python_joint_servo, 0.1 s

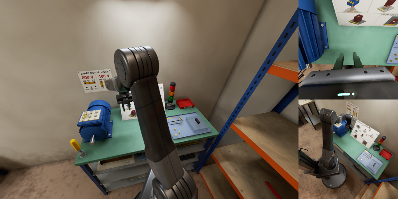R joints -58 36 77 0 66 17, 396 411 225, 0 1 -100, 65 -76 0, 29. Torso joints 482. Base. Camera -88 35 739, 75 31 -59, 38 -93 0
arm.servo_j([-1.006, 0.634, 1.346, 0.004, 1.156, 0.292])
arm.gripper.move(0.029)
torso.move(0.482)
base.move(0.000, 0.000, 0.000)

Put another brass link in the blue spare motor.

arm.servo_j([-0.898, 0.634, 1.395, -0.003, 1.114, 0.162])
